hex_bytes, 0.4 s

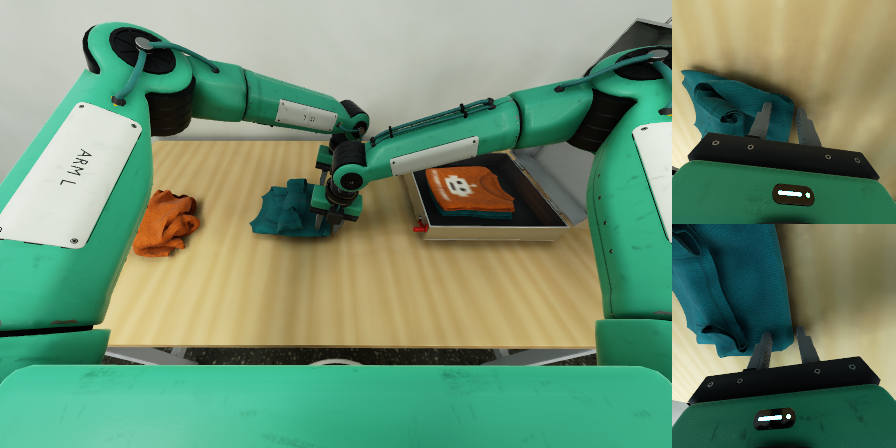R -24 453 368, -25 96 9, 97 26 -5, 36. L -21 452 514, -26 96 -5, 97 26 -4, 37. Base. Head 0 50. Camera 481, 0 77 64, 100 0 0

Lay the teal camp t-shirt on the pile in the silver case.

8087FD81A800800800AB77FF801820800800800AAD800800800800800
